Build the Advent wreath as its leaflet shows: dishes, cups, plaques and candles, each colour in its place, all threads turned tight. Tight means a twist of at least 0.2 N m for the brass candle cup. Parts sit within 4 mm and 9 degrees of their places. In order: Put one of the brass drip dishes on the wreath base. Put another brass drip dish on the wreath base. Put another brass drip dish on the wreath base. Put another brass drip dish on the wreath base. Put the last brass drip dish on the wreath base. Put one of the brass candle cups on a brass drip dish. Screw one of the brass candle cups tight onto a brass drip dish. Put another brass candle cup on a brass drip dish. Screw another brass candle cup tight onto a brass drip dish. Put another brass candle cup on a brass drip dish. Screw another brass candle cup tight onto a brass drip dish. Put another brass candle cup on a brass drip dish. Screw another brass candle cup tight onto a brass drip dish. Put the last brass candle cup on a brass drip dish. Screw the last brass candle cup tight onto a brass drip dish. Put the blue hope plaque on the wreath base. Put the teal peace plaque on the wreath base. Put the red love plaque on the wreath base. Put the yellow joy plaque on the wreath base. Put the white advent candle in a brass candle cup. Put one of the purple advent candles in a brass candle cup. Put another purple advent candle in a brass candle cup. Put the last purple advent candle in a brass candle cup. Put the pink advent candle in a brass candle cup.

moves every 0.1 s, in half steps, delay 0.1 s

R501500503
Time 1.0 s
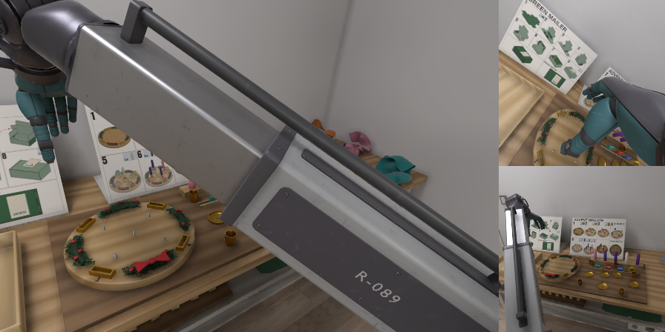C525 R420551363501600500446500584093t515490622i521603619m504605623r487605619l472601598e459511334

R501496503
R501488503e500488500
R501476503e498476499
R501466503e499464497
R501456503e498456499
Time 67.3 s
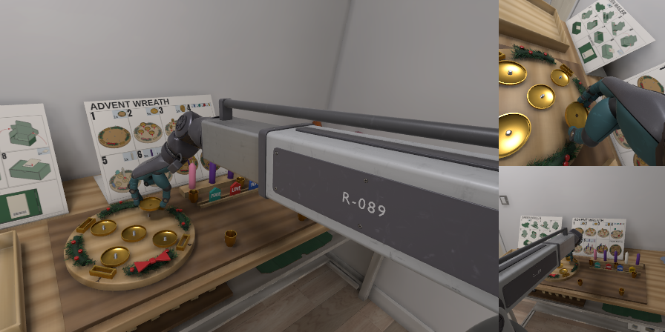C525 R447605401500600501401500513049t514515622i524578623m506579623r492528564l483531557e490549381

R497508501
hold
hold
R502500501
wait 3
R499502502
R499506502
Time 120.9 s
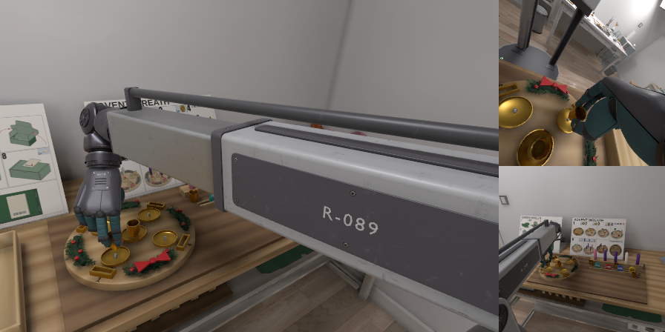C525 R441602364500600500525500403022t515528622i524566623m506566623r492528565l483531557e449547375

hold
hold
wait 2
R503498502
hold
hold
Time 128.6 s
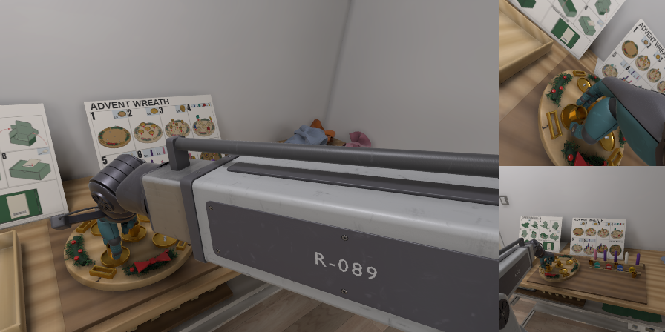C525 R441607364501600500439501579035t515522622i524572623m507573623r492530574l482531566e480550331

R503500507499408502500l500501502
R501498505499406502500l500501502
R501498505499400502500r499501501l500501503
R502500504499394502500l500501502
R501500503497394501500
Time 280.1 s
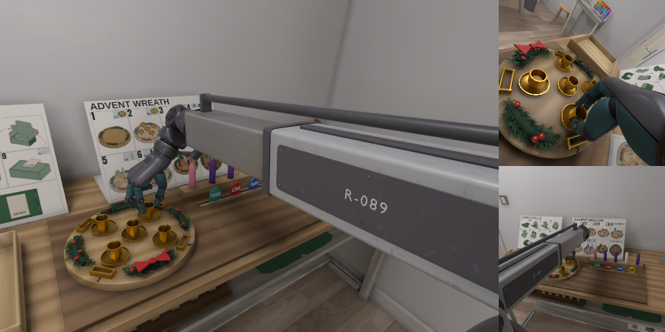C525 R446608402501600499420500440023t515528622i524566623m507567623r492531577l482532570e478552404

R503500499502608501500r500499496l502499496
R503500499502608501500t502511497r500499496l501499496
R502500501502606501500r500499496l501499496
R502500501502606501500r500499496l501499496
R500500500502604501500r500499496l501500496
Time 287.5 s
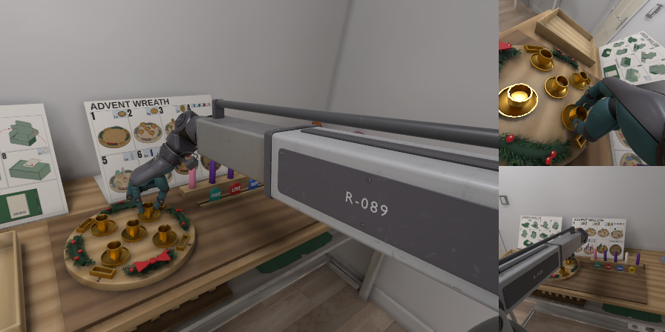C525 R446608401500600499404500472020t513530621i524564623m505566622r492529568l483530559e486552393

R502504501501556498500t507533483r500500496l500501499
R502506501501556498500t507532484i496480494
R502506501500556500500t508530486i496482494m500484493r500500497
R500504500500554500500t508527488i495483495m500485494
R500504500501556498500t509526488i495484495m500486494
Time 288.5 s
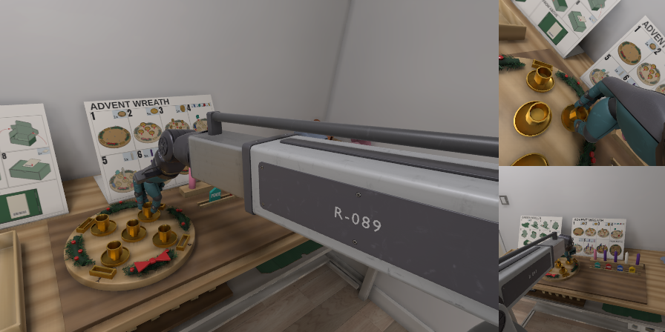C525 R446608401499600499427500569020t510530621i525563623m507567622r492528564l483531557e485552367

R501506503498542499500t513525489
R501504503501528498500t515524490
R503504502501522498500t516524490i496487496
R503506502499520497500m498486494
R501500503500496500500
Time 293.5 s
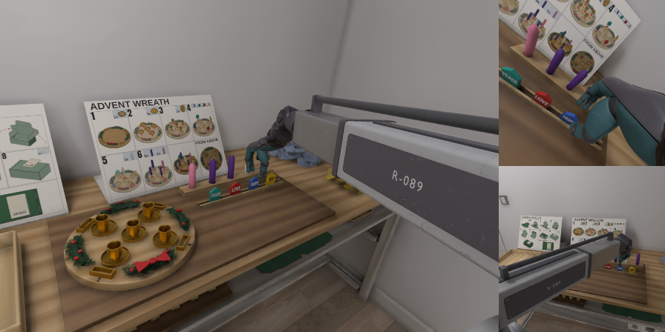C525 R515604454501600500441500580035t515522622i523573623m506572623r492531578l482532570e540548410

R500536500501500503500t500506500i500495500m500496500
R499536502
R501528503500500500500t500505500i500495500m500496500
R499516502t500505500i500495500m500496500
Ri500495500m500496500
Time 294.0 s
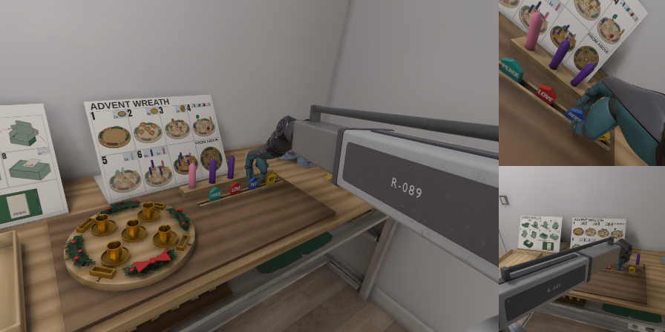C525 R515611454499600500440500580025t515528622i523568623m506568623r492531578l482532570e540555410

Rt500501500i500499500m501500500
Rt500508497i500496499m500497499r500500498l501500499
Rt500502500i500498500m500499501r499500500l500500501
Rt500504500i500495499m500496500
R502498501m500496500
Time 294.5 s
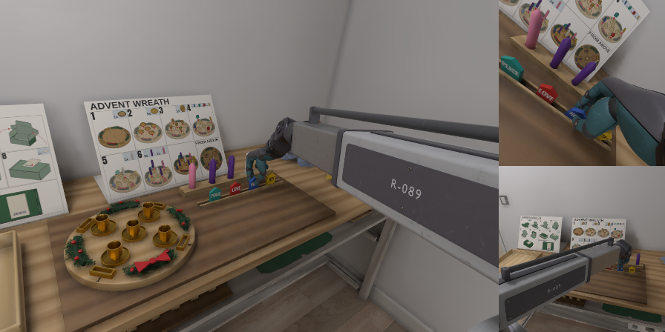C525 R515611454500600500440500580013t515535621i523562623m506564622r491531578l482532570e540555410

Rt500503500m500495500
Rt500503500m500496500r500500499
Rt500504500m500496500
Rm500495500
Rt500499500m500499500
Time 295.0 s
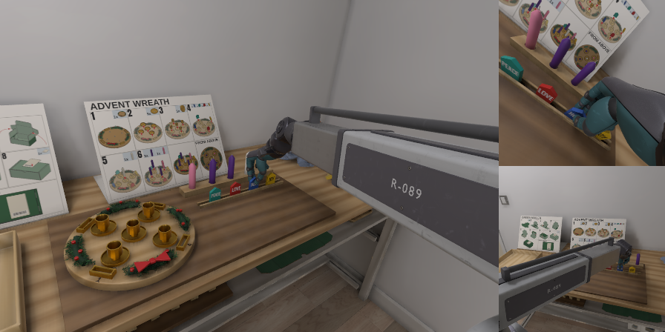C525 R516611454500600500440500580006t515537622i524559622m506559623r491531579l481532571e540555410

Rm500501500
Rt500504499i500503501m500497499l501500500
Rt501510497i500501500m500494498r501499497l501500498
Rt501514495i499498499m499492497r501499496l502499496
Rm499492496r500499496
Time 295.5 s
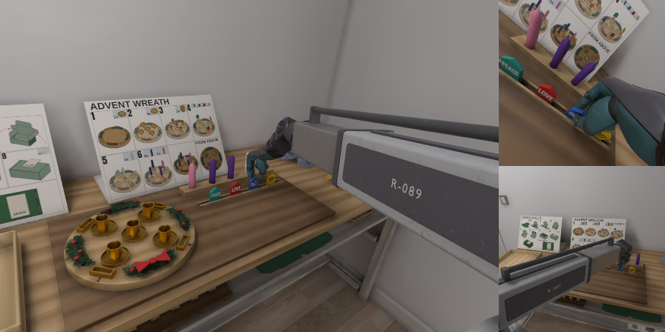C525 R516611454500600500440500580006t515538622i524561622m507558623r491531578l482532570e540555410

Rt501511496m499491496r500499496l502500496
Rr500499496l502500496
Rr500499496l501500496
Ri500498500r500499496l501499496
Rr500499496l500499496
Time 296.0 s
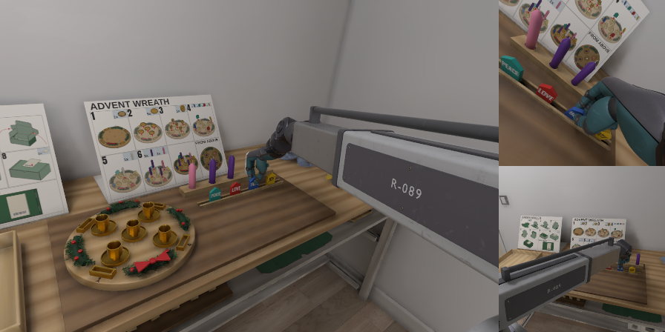C525 R516611454500600500440500580004t515540622i523559622m506558623r492530572l483531563e540555410

Rr500499496
R500486500r500499496l500500498
R500470500r500499496l501501498
R500456500
R497446498
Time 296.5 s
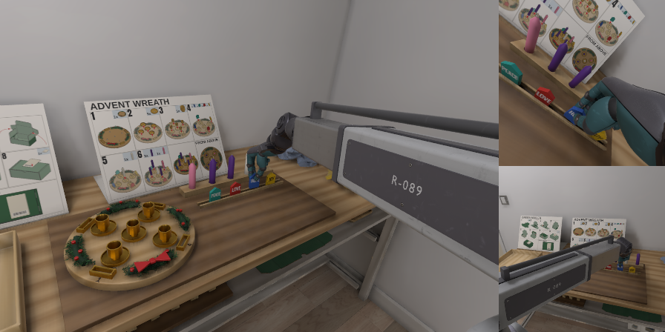C525 R516607454500600500440500580004t516540622i523560622m506557623r492528567l483531558e540552410

R489426487500502500500t499510496i500496499m500493497r500500497l500500499
R476416469500506500500
R453436439500514500500
R431466409498520499500
R420488396498522499500
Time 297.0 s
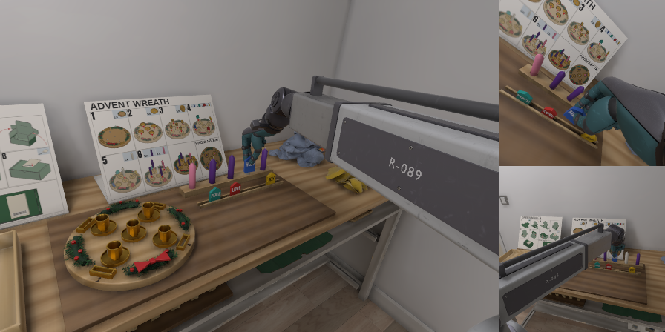C525 R508589444500600500447500585004t516540622i524560622m507557623r492528565l483531556e535537402

R419498395500522500500
R419502398499522502500
R419502398499522502500
R419502395499522502500
R419502395497522501500
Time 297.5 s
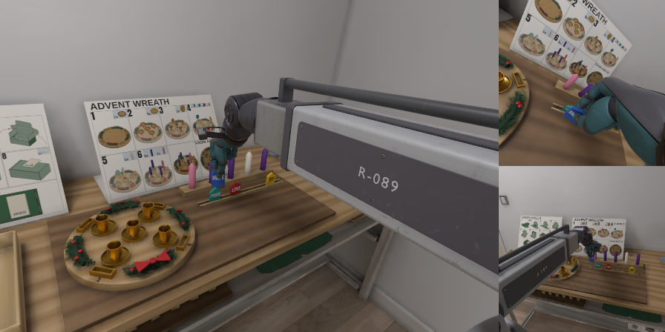C525 R486588415500600501466499594004t516540622i524560622m507557623r492528565l483531556e514535372

R420502396497522501500
R422502397499522502500
R422500397499522502500
R419500398497522501500
R419502398497522501500
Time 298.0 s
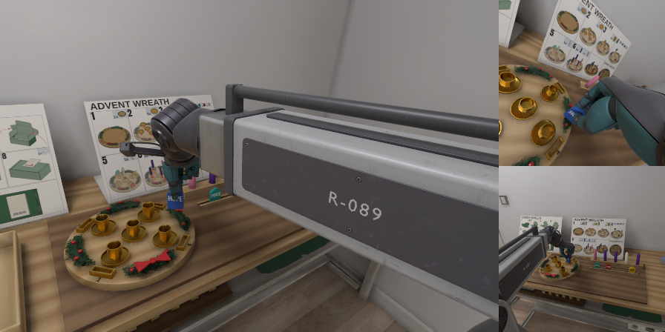C525 R464588386500600501486499599004t516540622i524560622m507557623r492528565l483531556e493535345

R419502398497524501500
R420502396497524501500
R423508400497522501500
R436530420497518501500
R454552442497512501500
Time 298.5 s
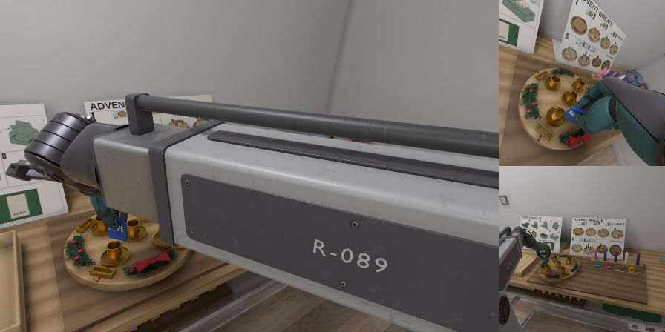C525 R443590359500600502507498600004t516540622i524560622m507557623r492528565l483531556e469536322

R474554470497506501500
R490546489
R498526499
R499508502497500501500
hold
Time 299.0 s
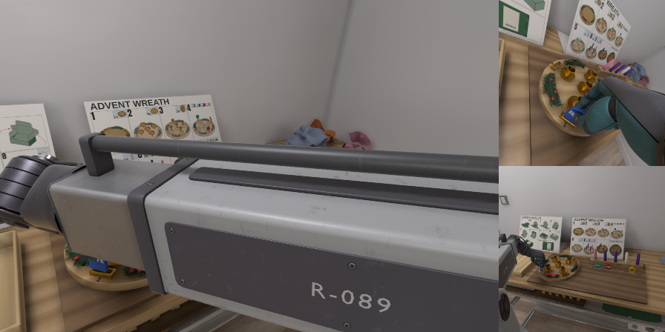C525 R438601352500600501511499599004t516540622i524560622m507557623r492528565l483531556e462546315

hold
hold
hold
hold
R502500504
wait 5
Rt498509496i499497499m499492496r500501498
hold
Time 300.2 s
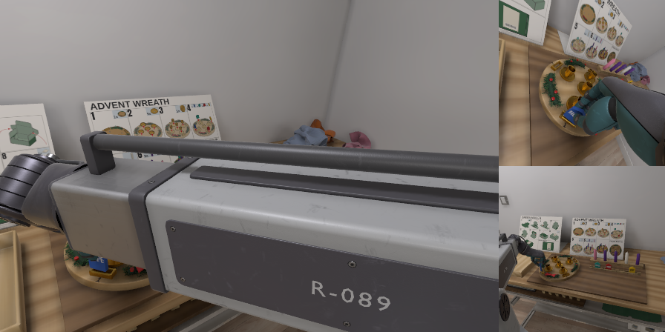C525 R438601353500600500511500599004t516540622i524560622m507557623r492528565l483531556e462545316

hold
R501500505500494500500
R505500508500488500500
R506500509500486500500
R505498508500486500500
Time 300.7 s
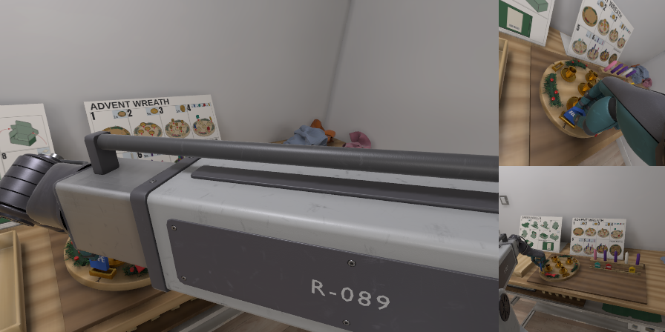C525 R439601353500600500507500600004t515539622i523560622m506556623r492528564l483531556e463545316

hold
R502500504
hold
hold
hold
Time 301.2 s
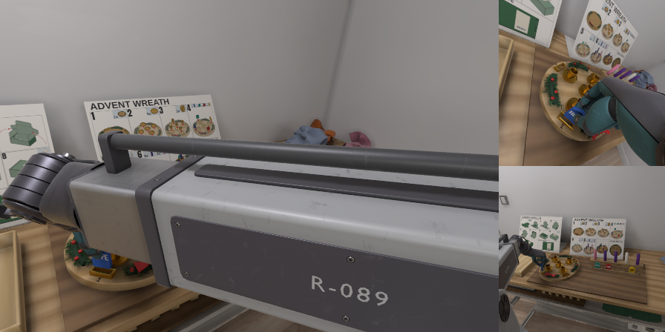C525 R439601354500600500501500600004t515539622i523560622m506556623r492528564l483531556e465545317

R502502501500498500500
R502506501
R501508503
R499508502
R499510502
R501510503
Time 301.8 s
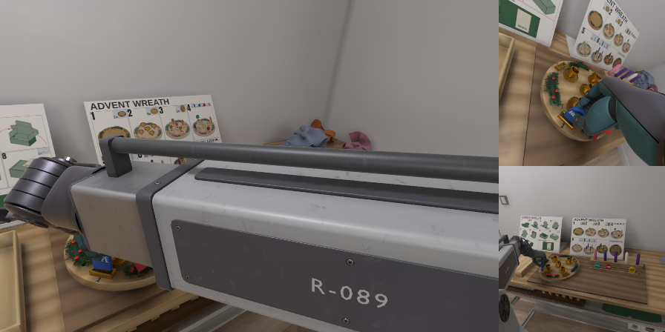C525 R439602354500600500500500600004t515539622i523560622m506556623r492528564l483531556e465546317

R501508503
R502508501
R502508501
R501508503
R501508503
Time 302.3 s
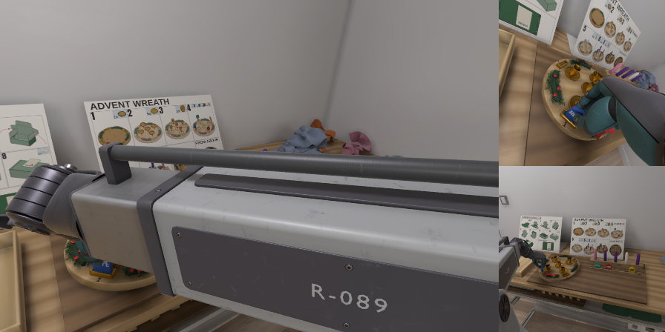C525 R439605354500600500500500600004t515539622i523560622m506556623r492528564l483531556e465549317

R501508503
R501506503
hold
hold
R501500503t498510496m500494497
hold
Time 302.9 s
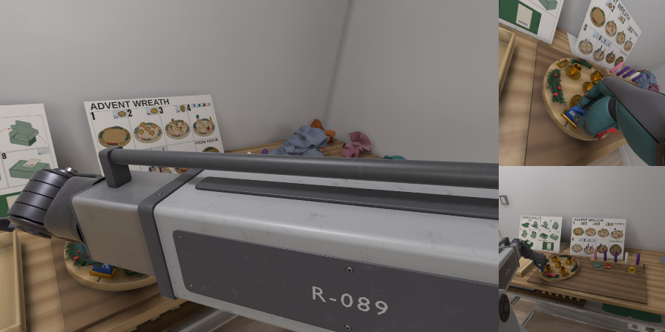C525 R439606354500600500500500600004t515539622i523559622m506556623r492528564l483531556e465550317

hold
hold
R501500503
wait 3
R501502503t499507498i500498500m499495499
R501504503t500502500i500499500m500499500r500500499
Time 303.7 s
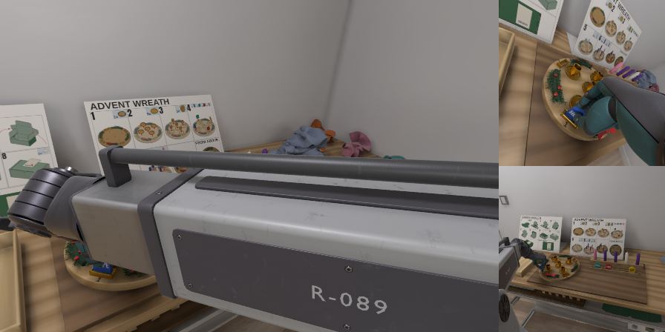C525 R439606354500600500500500600004t515539622i523560622m507556623r492528564l483531556e465549317

R502506501t500499500i500501500m500501500r500500499
Ri500501500r499500500
R499502502t500499499m500501499r499500500
R501498503i500501500r500500499
R501490503t500497500i500504500m500503500r500500499
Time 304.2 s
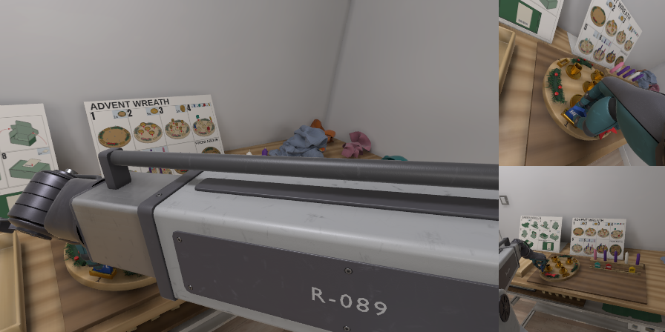C525 R439606354500600500500500600007t515537622i523561623m507558623r492528564l483531556e465550317

R501480503t500491500i500509500m500509500r500500503l500501504
R501468503i500509500r499501506l500500505
R502462504l500500510
R510466515500498500500i500502500r499502509l500500505
R518470532500494500500i500499500l500501508
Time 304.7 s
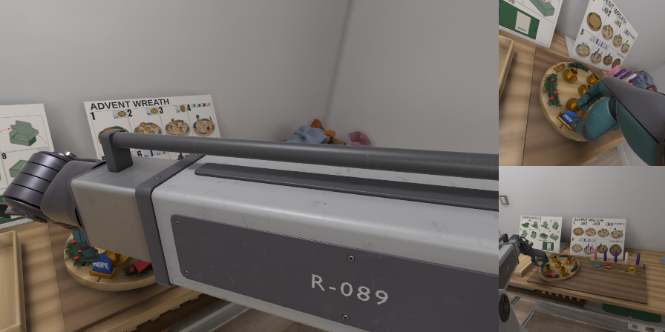C525 R440599354500600500500500600025t515528621i523570623m507567623r492529571l483531563e466545317

R531482556500486500500r500502504
R544494578500482500500i500498500r500501503l500501505
R555500594500478500500i500498500
R562502605500476500500l500501502
R563502608500476500500
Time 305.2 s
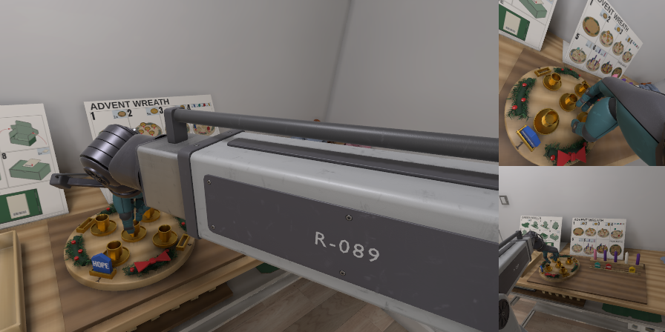C525 R450596373500600499484501599025t515528621i523568623m507567623r491531578l482532569e477541331

R565500609502474501500
R565500609503474499500
R565500609503476499500
R563502608502474501500
R564502607502474501500
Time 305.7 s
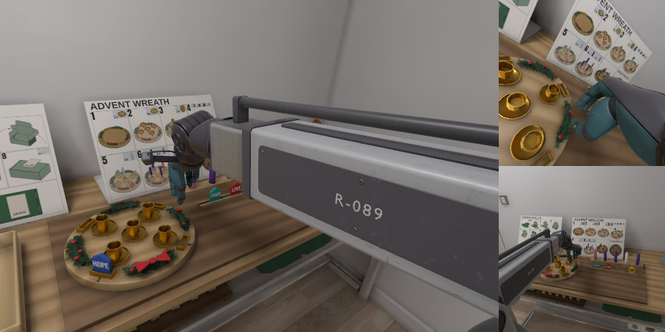C525 R468596402500600499461500592024t515528621i523567623m507567623r491531578l482532570e496542356

R564500607501476498500
R561502604501476498500
R553510590503478499500
R543520573503484499500
R527530544500490500500
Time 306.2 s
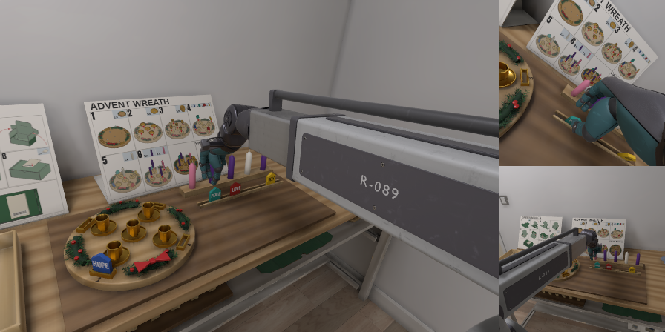C525 R483598428500600500442500582024t515528621i523567623m507567623r491531578l482532570e512543384

R512532519500496500500
R504522505
hold
hold
R499500502
hold
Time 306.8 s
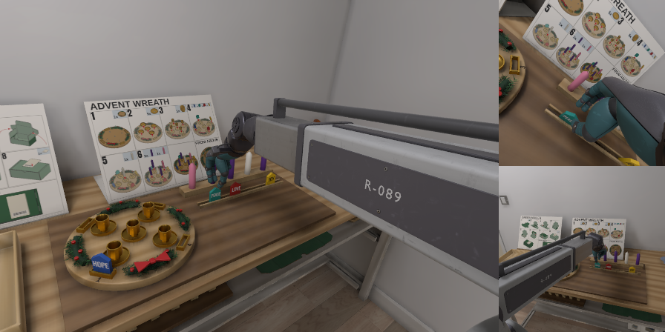C525 R486603432500600500440500580024t515528621i523567623m507567623r491531578l482532570e516548390

hold
R500500500
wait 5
R499520502t500502500i500499500m500497500
R500540504t500504500i500497500m500496500
R500540504
